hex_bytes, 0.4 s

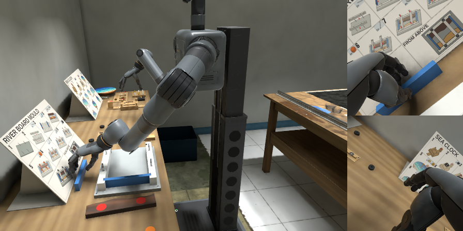R -274 394 1504, 0 100 0, -99 0 -15, 96, tips 17 -13 122, 29 106 123, 6 107 125, -18 107 121. L -360 545 850, -22 98 -1, 97 22 5, 29, tips 18 -44 122, 28 -90 125, 6 -90 124, -16 -90 121. Base. Camera 590, -1 36 93, 100 2 0

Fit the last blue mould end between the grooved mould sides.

8008008008008008000008008008008008008008008008008008008008048318C9800800800B2D800800800800800800800800800800800800800800800
